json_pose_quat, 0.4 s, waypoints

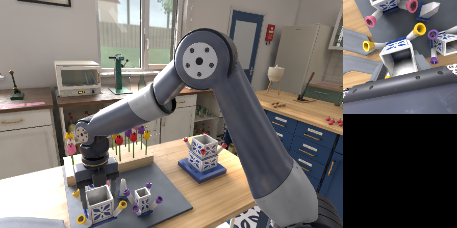R 489 257 107, 0 0 -100, -10 -99 0, 68. Base. Camera -6 386 553, 75 -57 -34, -59 -80 5
{"arm": {"position": [0.489, 0.257, 0.107], "rotation": [0.002, -0.999, 0.051, 0.002], "gripper": 0.068}, "base": [0.000, 0.000, 0.000]}

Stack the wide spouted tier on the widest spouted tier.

{"arm": {"position": [0.500, 0.179, 0.181], "rotation": [0.007, -0.999, 0.043, -0.004], "gripper": 0.056}}
